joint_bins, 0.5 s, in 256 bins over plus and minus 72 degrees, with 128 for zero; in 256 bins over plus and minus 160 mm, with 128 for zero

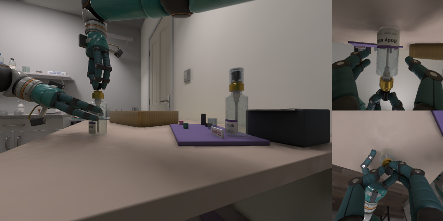R joints 144 27 -90 34 -66 106 15, 619 -26 1000, -6 -3 -100, -91 -40 7, 9, tips 0 -14 144, 12 11 146, -12 13 146. L joints 111 54 -76 71 -23 55 11, 617 -22 915, -8 -92 -37, 100 -8 0, 80, tips 0 49 145, 12 -48 147, -12 -48 147. Torso joints 329. Base. Head -25 0. Camera 170 -38 922, 90 -43 0, -43 -90 0

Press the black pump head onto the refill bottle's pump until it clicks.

128 128 128 128 128 128 128 85 128 118 129 128 145 128 128 144 128 128 128 128 128 128 128 128 160 128 128 128 128 128 128 128 128 128 128 128 128 128 128 128
